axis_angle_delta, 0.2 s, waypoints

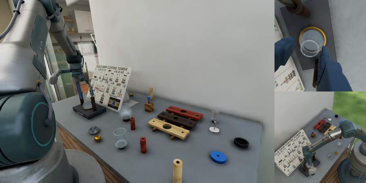R 493 435 115, -1 0 -100, -77 64 1, 52. Base. Camera -23 -320 423, 79 51 -34, 52 -85 -7

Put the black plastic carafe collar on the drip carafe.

position: 0.0 0.0 4.7; rotation: -0.55 0.84 -0.03 0.1
base: 0.0 0.0 0.0
